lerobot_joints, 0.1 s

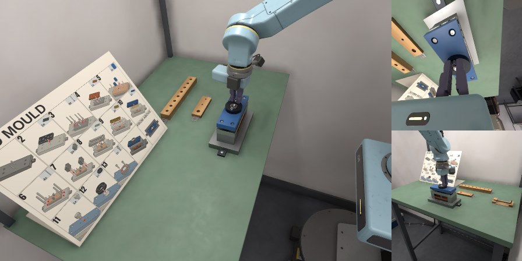R joints 18 33 30 96 -37 65 -80, 582 19 123, 0 0 -100, -99 17 0, 9. Torso joints 516. Camera 440 576 570, 33 -62 -71, -91 -41 -6
{"j1.pos": 18.2, "j2.pos": 33.4, "j3.pos": 29.9, "j4.pos": 96.1, "j5.pos": -37.1, "j6.pos": 65.3, "j7.pos": -79.5, "grip.pos": 12, "t1.pos": 515.9}

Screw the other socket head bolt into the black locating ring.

{"j1.pos": 14.7, "j2.pos": 32.6, "j3.pos": 25.1, "j4.pos": 95.9, "j5.pos": -33.7, "j6.pos": 64.5, "j7.pos": -55.0, "grip.pos": 9, "t1.pos": 516.0}
